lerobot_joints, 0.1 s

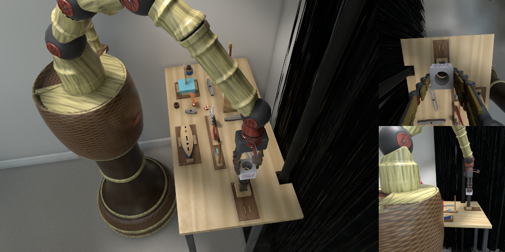R joints 10 39 25 76 -2 39 -122, 689 -118 211, 1 -2 -100, -92 -40 0, 55. Torso joints 416. Camera 710 -625 1098, -24 56 -80, 95 30 -7
{"j1.pos": 9.7, "j2.pos": 39.2, "j3.pos": 24.8, "j4.pos": 75.7, "j5.pos": -1.8, "j6.pos": 39.4, "j7.pos": -122.0, "grip.pos": 41, "t1.pos": 415.7}

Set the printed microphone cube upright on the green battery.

{"j1.pos": 9.3, "j2.pos": 39.0, "j3.pos": 25.1, "j4.pos": 76.1, "j5.pos": -3.5, "j6.pos": 38.5, "j7.pos": -120.2, "grip.pos": 35, "t1.pos": 415.6}
